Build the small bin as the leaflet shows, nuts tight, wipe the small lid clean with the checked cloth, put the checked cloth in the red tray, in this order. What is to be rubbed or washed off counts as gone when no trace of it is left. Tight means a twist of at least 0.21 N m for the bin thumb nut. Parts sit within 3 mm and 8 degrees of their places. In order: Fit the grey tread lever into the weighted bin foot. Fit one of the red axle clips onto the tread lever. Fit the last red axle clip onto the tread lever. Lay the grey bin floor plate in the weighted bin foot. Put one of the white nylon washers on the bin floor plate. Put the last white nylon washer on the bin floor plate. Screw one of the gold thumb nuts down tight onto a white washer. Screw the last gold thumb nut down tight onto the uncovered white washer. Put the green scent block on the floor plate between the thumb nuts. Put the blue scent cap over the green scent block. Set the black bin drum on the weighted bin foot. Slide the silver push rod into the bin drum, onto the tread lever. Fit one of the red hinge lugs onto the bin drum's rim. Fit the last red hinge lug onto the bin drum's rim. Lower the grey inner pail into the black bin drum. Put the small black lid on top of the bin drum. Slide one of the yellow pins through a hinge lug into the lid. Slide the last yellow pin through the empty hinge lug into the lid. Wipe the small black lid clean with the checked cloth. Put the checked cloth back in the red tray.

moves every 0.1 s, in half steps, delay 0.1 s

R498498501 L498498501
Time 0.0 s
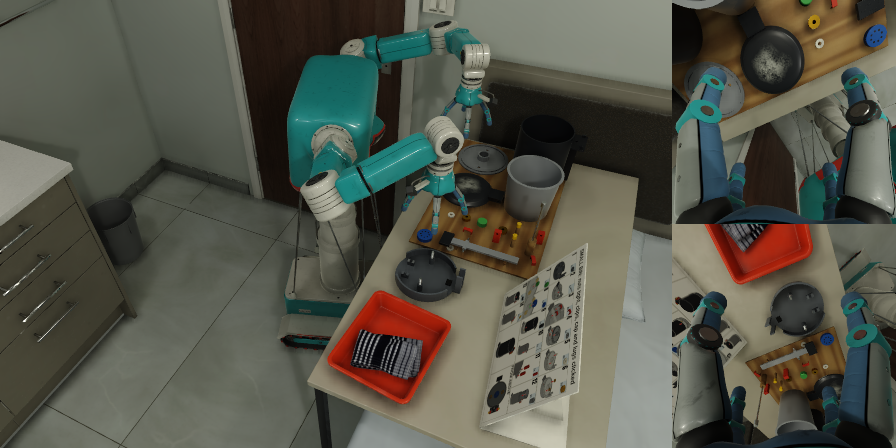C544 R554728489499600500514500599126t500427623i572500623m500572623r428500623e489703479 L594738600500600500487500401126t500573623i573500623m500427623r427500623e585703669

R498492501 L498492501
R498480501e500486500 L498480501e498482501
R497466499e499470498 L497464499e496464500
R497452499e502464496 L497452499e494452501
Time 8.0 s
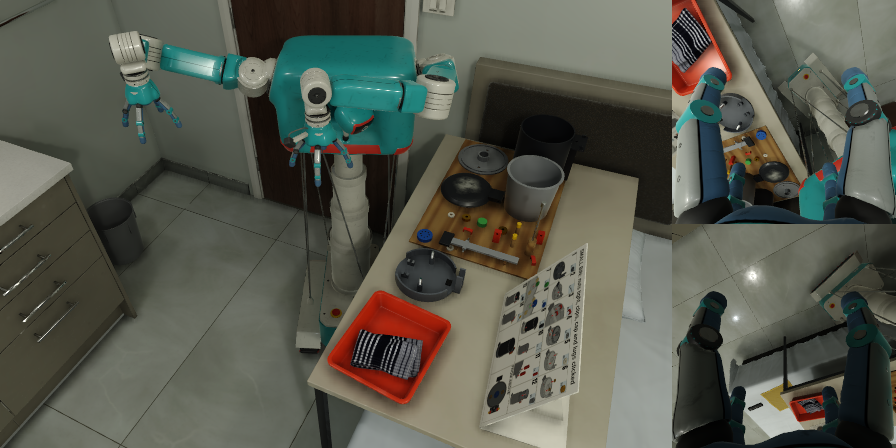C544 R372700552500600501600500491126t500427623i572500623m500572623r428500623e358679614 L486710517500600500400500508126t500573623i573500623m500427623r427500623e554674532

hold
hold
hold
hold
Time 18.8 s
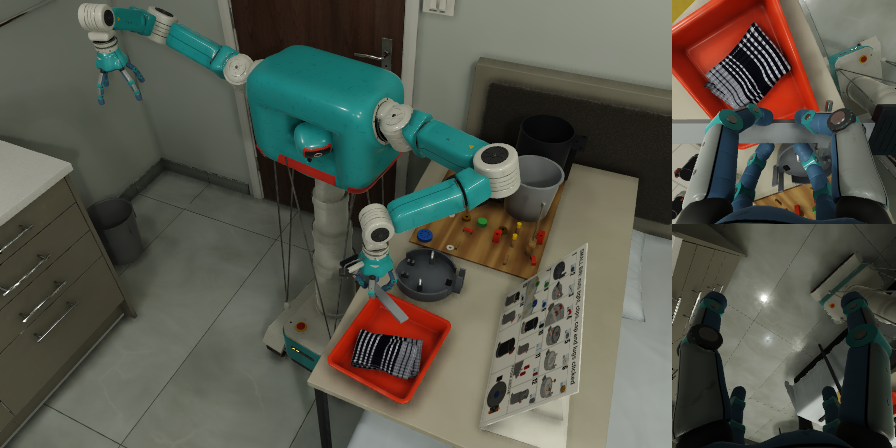C544 R338700595501600501582500442126t500427623i572500623m500572623r428500623e359679658 L515763457500600499402500521033t500523622i523500622m500477622r477500622e583690479

L505496505i490502496m499511496r511502496 B537490524
Li490502496m499511496r511502496 B522491524
Li490502496m499511496r511502496 B510491527
Li490502496m499511496r511502496 B503491532
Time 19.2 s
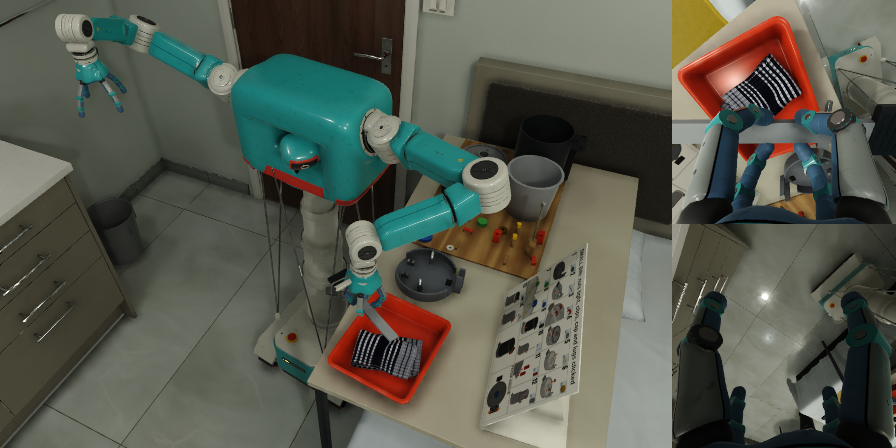C544 R330700581501600501583500444126t500427623i572500623m500572623r428500623e349679645 L511763448500600500402501519033t500523622i523500622m500477622r477500622e576690469

R503496503 Li490502496m499511496r511502496 B501493539
L502498501i490502496m499511496r511502496 B501494549
Li490502496m499511496r511502496 B501494559
R501498498 Li490502496m499511496r511502496 B500495561
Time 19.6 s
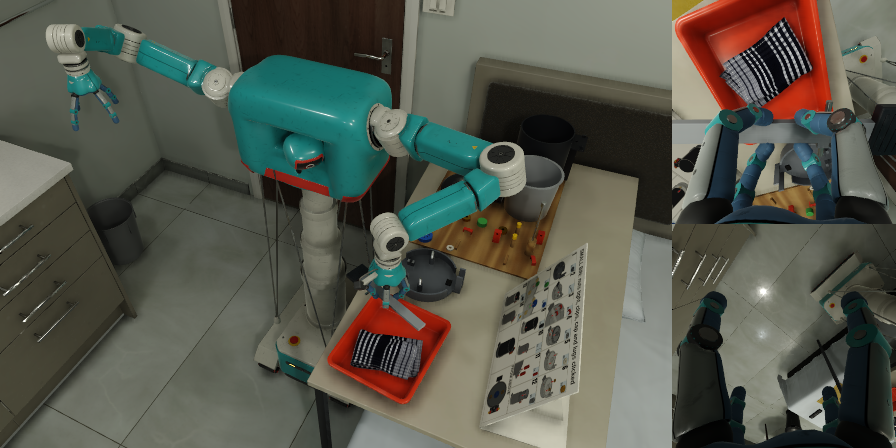C544 R330700563501600501589500455126t500427623i572500623m500572623r428500623e341680630 L526763453500600500400500507033t500523622i523500622m500477622r477500622e587690480

Li490502496m499511496r512502496 B500497553
Li490502496m499511496r512502496 B500499539
R500498500 Li490502496m499511496r512502495 B501500523
R501498503 L498498499i490502496m499511496r511502495
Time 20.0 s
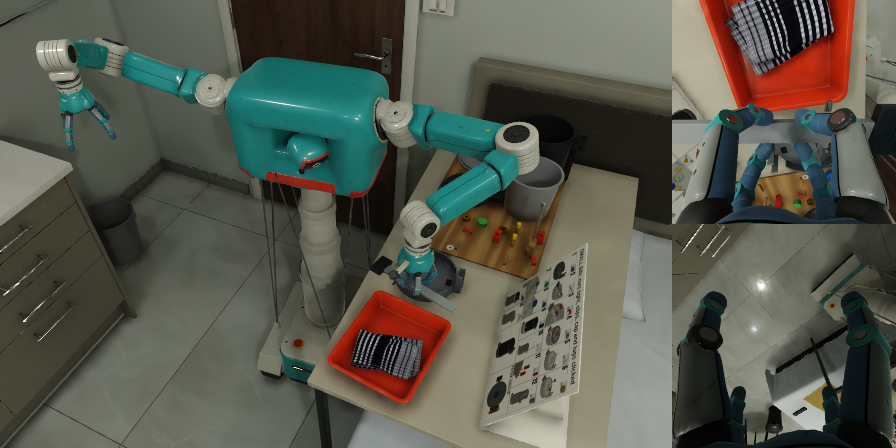C544 R333700544501600501595500468126t500427623i572500623m500572623r428500623e334680609 L542763462500600499400500493033t500523622i523500622m500477622r477500623e599690499

L497496501i490502496m499511496r511502495
Li490502496m499511496r511502495
Li490502496m499511496r511502496
Li490502496m499511496r511502496
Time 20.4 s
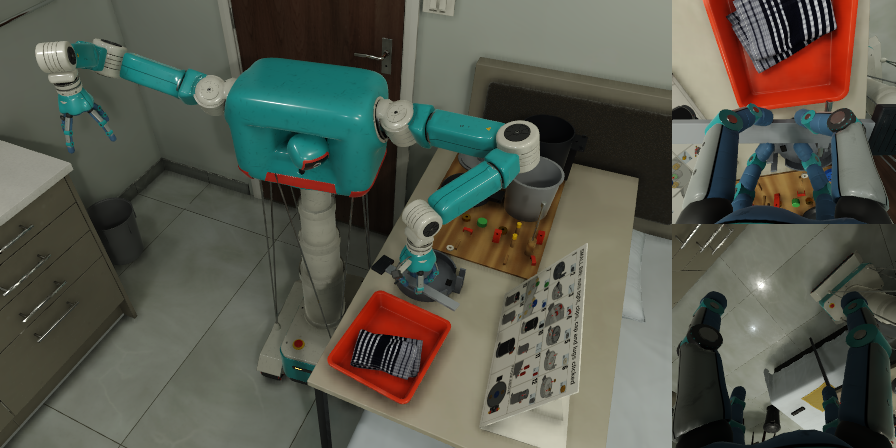C544 R333700543501600501595500468126t500427623i572500623m500572623r428500623e333679607 L542763462500600499400500492033t500523622i523500622m500477622r477500622e600690501

Li490502496m499511496r511502496
R499498502 Li490502496m499511496r511502496
Li490502496m499511496r512502496
Li490502496m499511496r512502496
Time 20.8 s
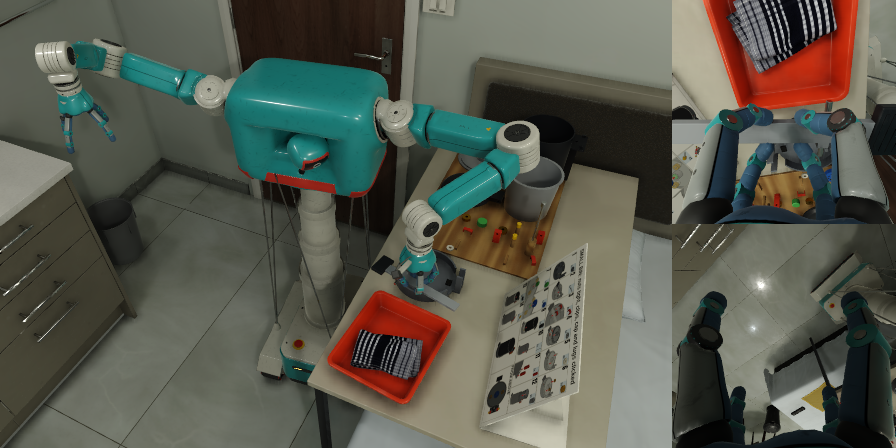C544 R333700543501600501595500468126t500427623i572500623m500572623r428500623e333679607 L542763462500600500400500492033t500523622i523500622m500477622r477500622e600690501

Li490502496m499511496r512502495 B500500500
Li490502496m499511496r512502495 B496500501
Li490502496m499511496r512502495 B486500505
Li490502496m499511496r511502495 B473500509
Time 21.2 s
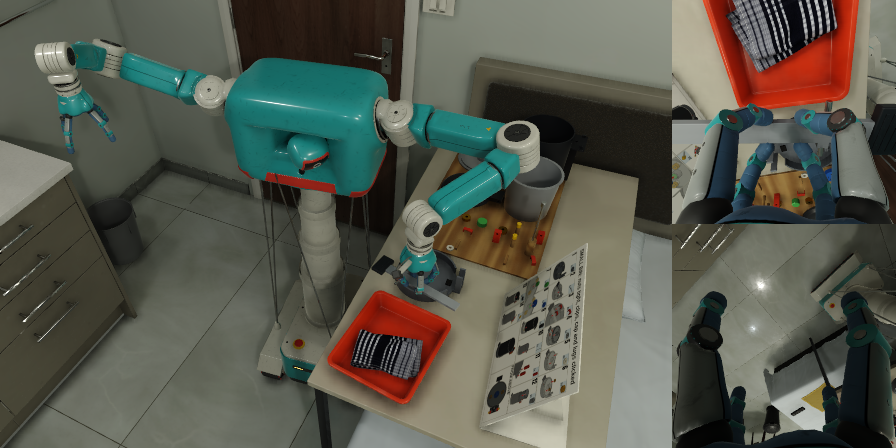C544 R333700543501600501595500469126t500427623i572500623m500572623r428500623e334679608 L543763463500600500400500492033t500523623i523500622m500477622r477500622e601690502

Li490502496m499511496r511502495 B460500512
Li490502496m499511496r511502495 B450500516
Li490502496m499510496r511502495 B444500520
Li490502496m499510496r511502495 B440500523
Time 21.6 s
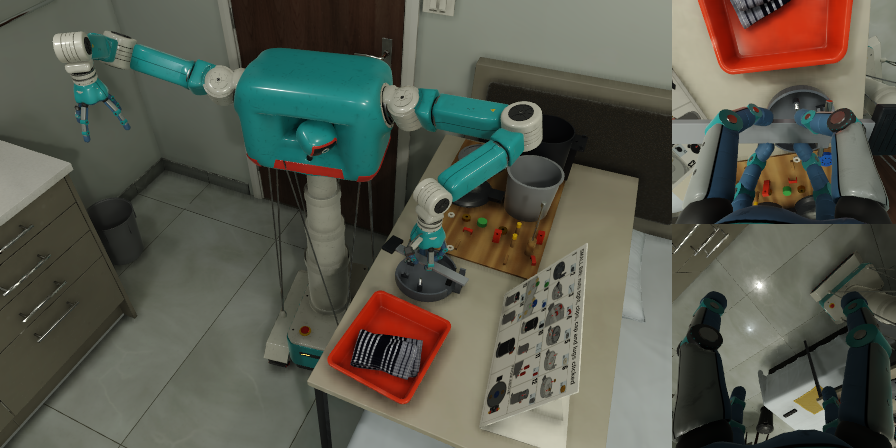C544 R340700557501600501596500472126t500427623i572500623m500572623r428500623e337679619 L552763484500600500401500488033t500523623i523500622m500477622r477500622e607690521

R502498501 Li490502496m499510496r511502496 B440500525
L502496504i490502496m499510496r511502496 B444501525
R500498500 Li490502496m499510496r511502496 B450501524
Li490502496m499510496r512502495 B460501524
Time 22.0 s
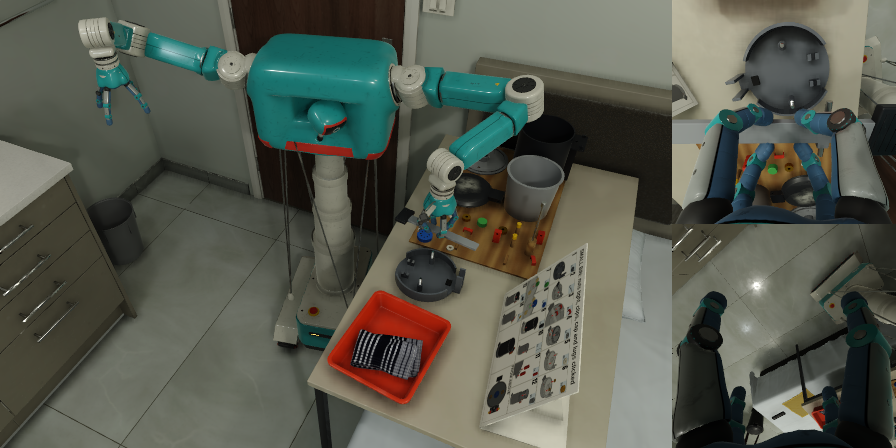C544 R348700576500600501597500476126t500427623i572500623m500572623r428500623e343680637 L563762512500600499401500484033t500523622i523500622m500477622r477500622e617690551

Li490502496m499510496r512502495 B472501521
Li490502496m499510496r512502495 B486501517
R498500493 L498500493i490502496m499510496r512502495 B496501520
Li490502496m499510496r511502495 B500500527
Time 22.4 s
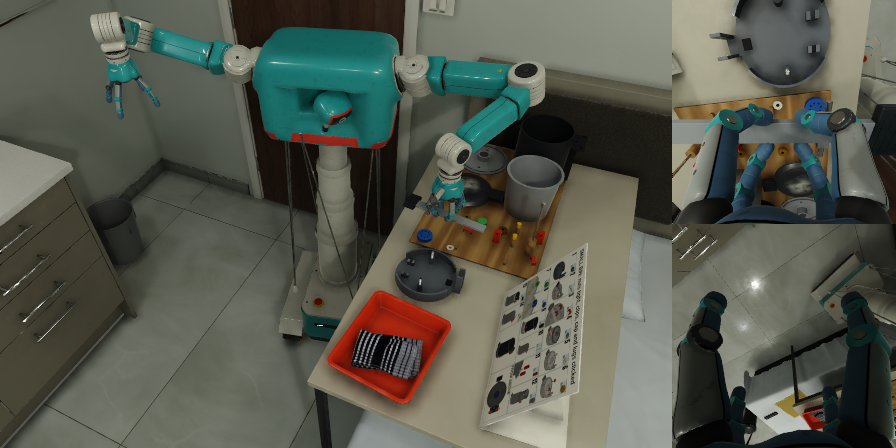C544 R352700580500600500598500480126t500427623i572500623m500572623r428500623e345680643 L570762525500600499402500480033t500523623i523500622m500477622r477500622e623690568

L500498500i490502496m499510496r511502495 B500500536
Li490502496m499510496r511502495 B501501533
Li490502496m499510496r511502496 B501503520
L498498496t500491496i490502496m499510496r511502496
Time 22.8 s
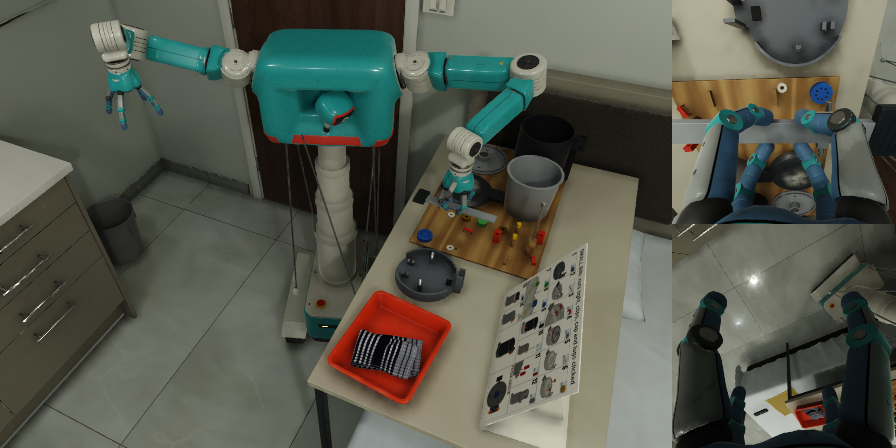C544 R357700567500600501599500489126t500427623i572500623m500572623r428500623e344680631 L579763532500600499404500471033t500523622i523500622m500477622r477500622e627690581

Li490502496m499510496r511502496
Li490503496m499510496r511502496
Lt500492497i490502496m499510496r512502496
Li490502496m499510496r512502496
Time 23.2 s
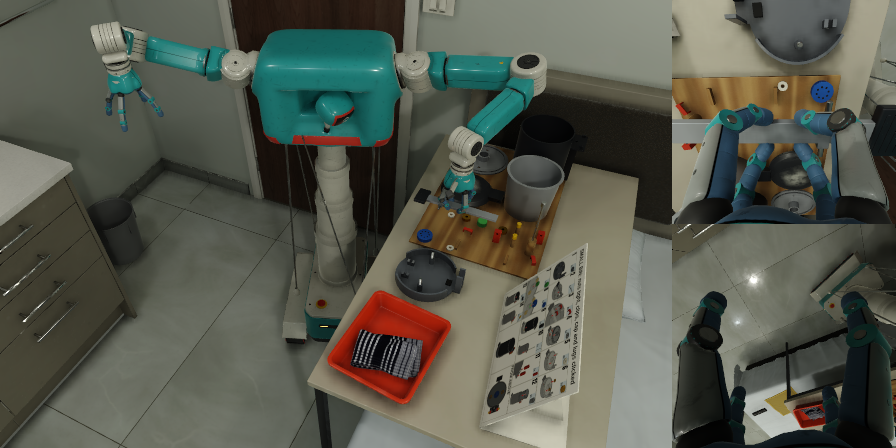C544 R357700567500600501599500489126t500427623i572500623m500572623r428500623e344680629 L579763532500600500404500471032t500523622i523500622m500477622r476500622e627690582

Li490502496m499510496r512502496
Li490503496m499510496r512502495
Li490503496m499510496r512503495
Li490503496m499510496r512503495
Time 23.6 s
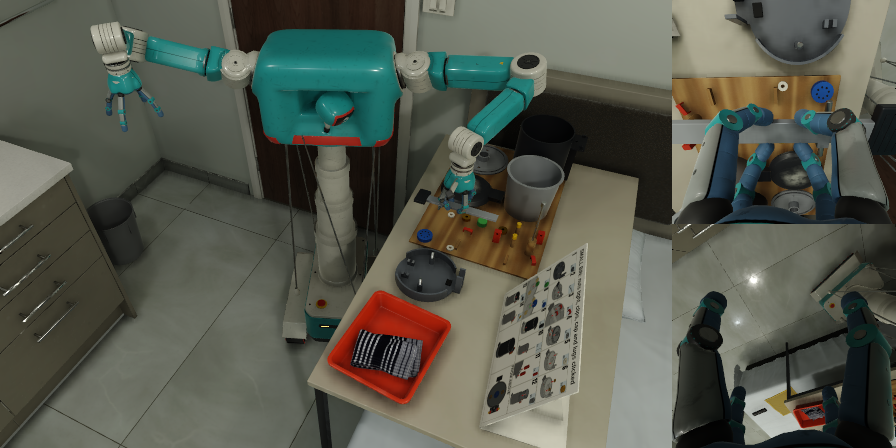C544 R357700566500600501599500489126t500427623i572500623m500572623r428500623e344680629 L579763532500600500404500471033t500523622i523500622m500477622r477500622e627690582

Li490503496m499510496r512503495 B500500500
L488502489i490503496m499510496r512503495
L472508474500498500500i490503496m499510496r512503495
L456524457i490503496m499510496r512503495
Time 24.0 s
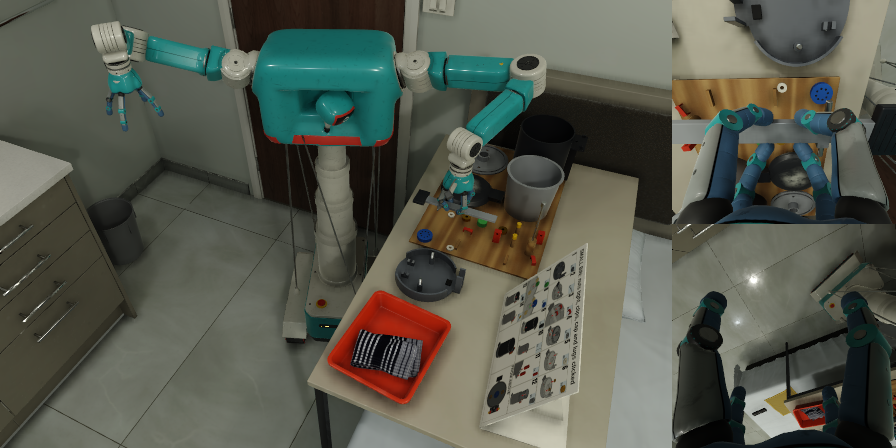C544 R357700567500600501599500489126t500427623i572500623m500572623r428500623e344680629 L577763531500600500404500471033t500523622i523500622m500477622r477500622e627691581

L447542446500498500500i490503496m499510496r512503495
L445552444500496500500i490503496m499510496r512503495
L447556448i490503496m499510496r512503495
L447560451500498500500i490503496m499510496r512503495
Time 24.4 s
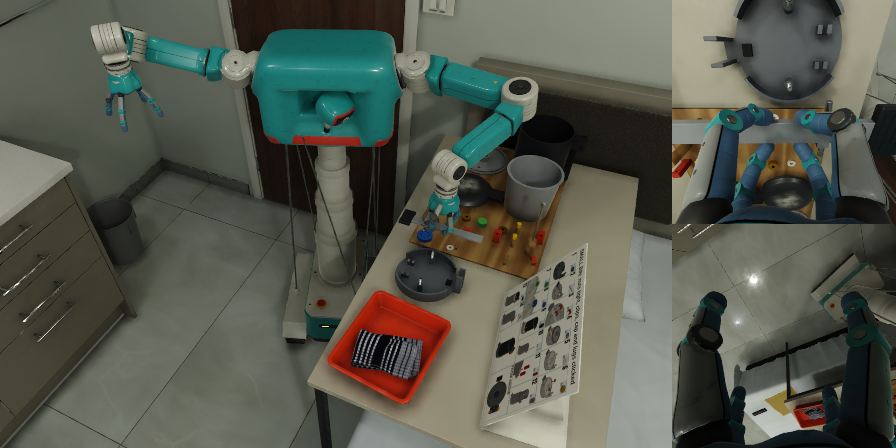C544 R357700566500600501599500489126t500427623i572500623m500572623r428500623e344680629 L566773519500600500405500468033t500523622i523500622m500477622r477500622e619700567

L448562450499498501500i490503496m499510496r512503495
L457560458499498501500i490503496m499510496r512503495
L468554470500498500500i490503496m499510496r512503495
L482534484i490503496m499510496r512503495
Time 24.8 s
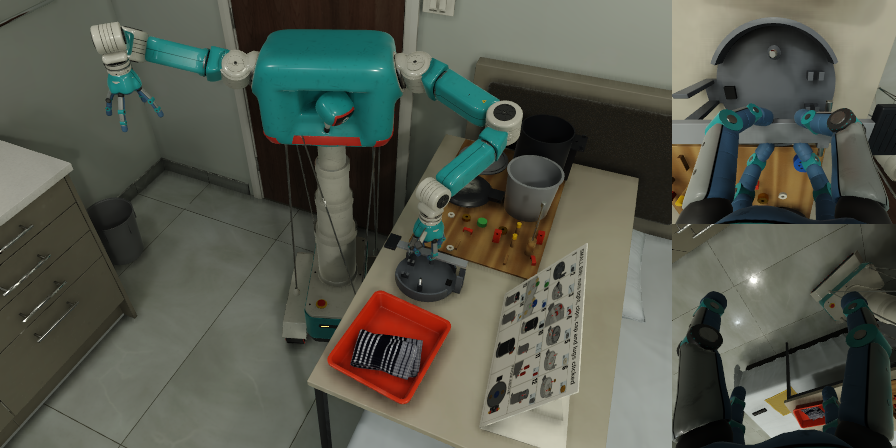C544 R357700566500600501599500489126t500427623i572500623m500572623r428500623e344680629 L556787509500600501406500467033t500523622i523500622m500477622r477500622e608711556

L494510495i490503496m499510496r512503495
Li490503496m499510496r512503495
Li490503496m499510496r512503495
Li490503496m499510496r512503495
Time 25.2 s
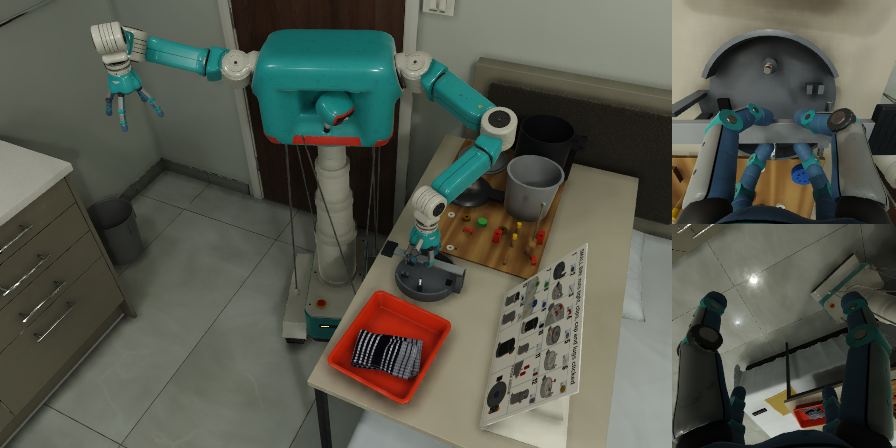C544 R357700566500600501599500489126t500427623i572500623m500572623r428500623e344680629 L555790507500600501406500467033t500523622i523500622m500477622r477500622e605714553

Li490503496m499510496r512503495
Li490503496m499510496r512503495
L500498503499498501500i490503496m499510496r512503495
L500502506i490503496m499510496r512503495
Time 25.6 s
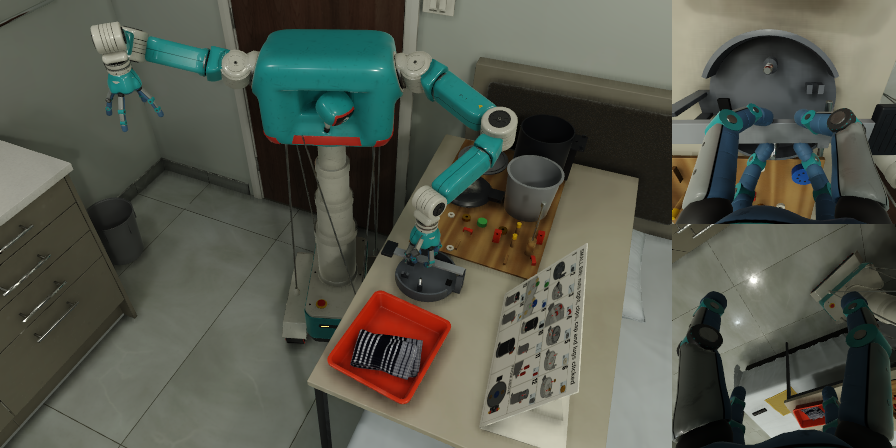C544 R357700566500600501599500489126t500427623i572500623m500572623r428500623e344680629 L555790507500600500406500467033t500523622i523500622m500477622r477500622e605714553

L502510504i490503496m499510496r512503495
L500520503i490503496m499510496r512503495
L500530503i490503496m499510496r512503495
L500534503t500491496i490503496m499510496r512503495
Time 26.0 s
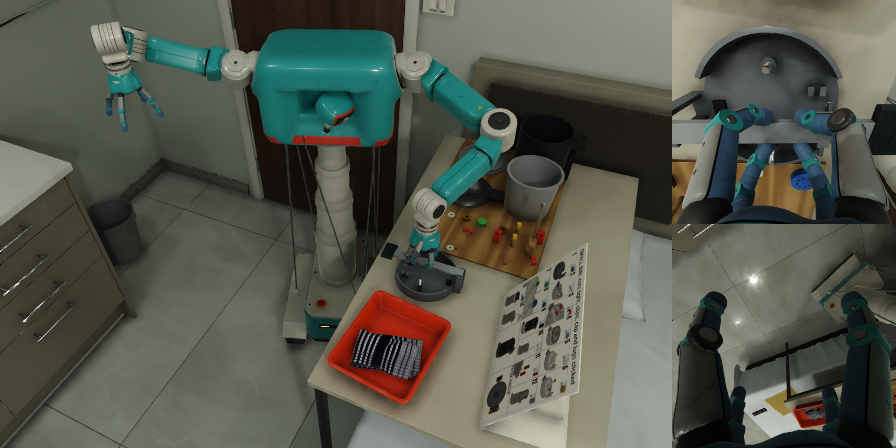C544 R357700566500600501599500489126t500427623i572500623m500572623r428500623e344680629 L555794508500600500406500466033t500523622i523500622m500477622r477500622e605715554

L500536500i490503496m499510496r512503495
L500534500i490503496m499510496r512503495
L500518500i490503496m499510496r512503495
Lt500492497i490503496m499510496r512503495
